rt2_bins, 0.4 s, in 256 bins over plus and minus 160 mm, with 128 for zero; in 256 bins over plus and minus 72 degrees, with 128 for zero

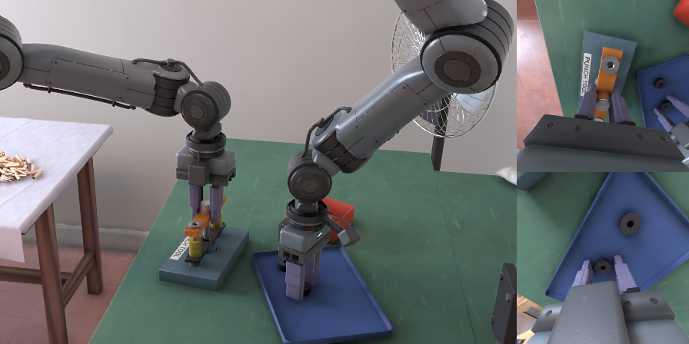R 237 -249 20, 0 0 -100, 96 -26 0, 42. L 287 -52 97, 0 0 -100, 0 -100 0, 25. Base. Camera -756 -457 702, 87 26 -42, 30 -95 3

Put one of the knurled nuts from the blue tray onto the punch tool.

0 128 128 126 128 128 128 210 128 128 122 128 128 128 214 128 128 128
